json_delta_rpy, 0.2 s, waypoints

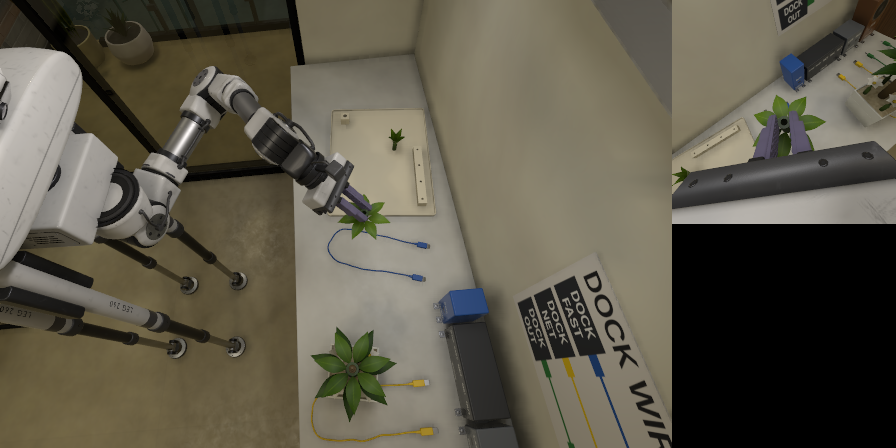R 741 -31 305, 67 -32 -67, -43 -90 0, 16. Base. Camera 704 -344 906, -3 43 -90, 100 -4 -5

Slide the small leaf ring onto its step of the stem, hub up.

{"arm": {"position": {"x": -6.6, "y": -52.7, "z": 14.9}, "rotation": {"roll": -0.5, "pitch": -0.2, "yaw": -3.5}, "grip": 0.00}, "base": {"forward": -0.1, "left": 0.0, "turn_left": 0.0}}
